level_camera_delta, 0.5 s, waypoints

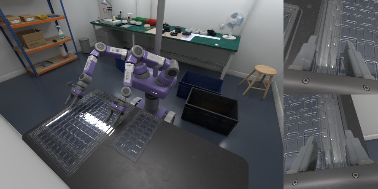R -525 698 704, -44 56 -70, -84 0 54, 50. L -196 698 543, -44 56 -70, -85 0 53, 50. Camera 742, 1 65 76, 100 -1 0

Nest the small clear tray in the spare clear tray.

R507442539502500499500 L570461482502500499500
